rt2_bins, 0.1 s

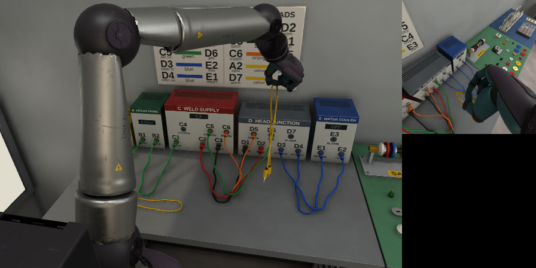R 582 -269 392, 34 30 -89, 34 -92 -18, 0, tips 18 38 107, 20 51 108, 7 45 62, -10 43 56, -22 42 51. Base. Camera -269 -260 761, 83 21 -53, 21 -98 -5

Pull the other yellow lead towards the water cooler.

0 123 133 128 128 128 100 255 128 128 128 128 128 128 128 128 128 128 128 128 128 128 128 128 128 128
